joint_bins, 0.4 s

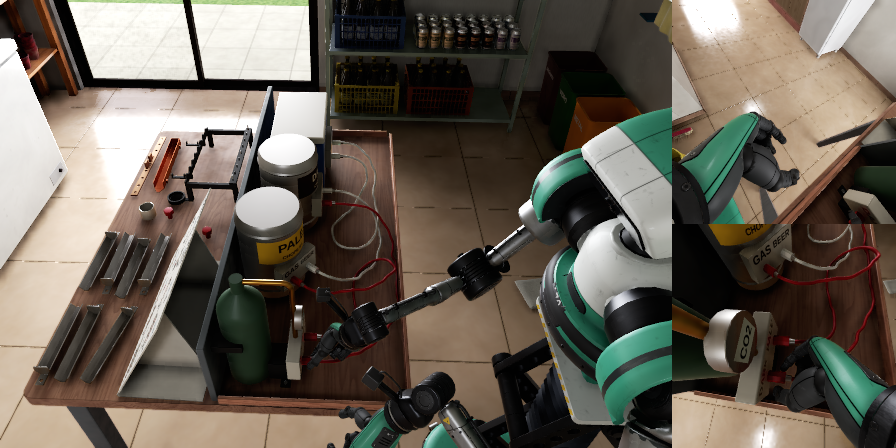R joints 33 0 -40 85 -8 -100 153, 549 -31 91, 61 31 -73, -14 -86 -49, 13, tips 13 29 124, 15 69 125, 6 45 64, -10 41 57, -22 41 52. L joints 22 41 -34 125 15 -90 136, 487 163 163, 53 -51 -68, -33 -86 38, 28, tips 15 -17 125, 15 -76 126, 7 -44 74, -10 -40 66, -21 -39 60. Torso joints 358. Base. Camera 478 601 1080, 3 -73 -68, -100 -4 0

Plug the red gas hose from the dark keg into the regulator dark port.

128 128 128 128 128 128 128 74 129 125 129 128 128 129 128 127 135 128 128 131 128 128 131 128 128 128 128 128 128 128 73 128 128 128 128 128 128 128 128 128 128 128 128 128 128 128 128 128 128 128
